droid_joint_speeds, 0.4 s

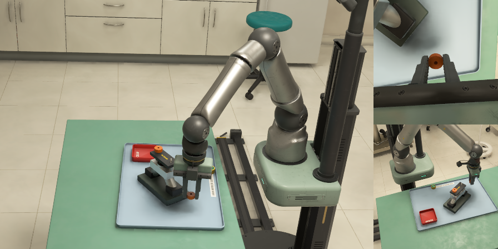R joints -38 29 6 96 -4 55 -34, 431 360 72, 0 0 -100, -98 19 0, 25. Torso joints 368. Camera 662 1833 1106, -12 -87 -47, -99 10 6

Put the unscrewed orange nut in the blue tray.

[-0.18, 0.17, -0.15, 0.07, 0.07, -0.25, 0.76, 1.00, 0.000]
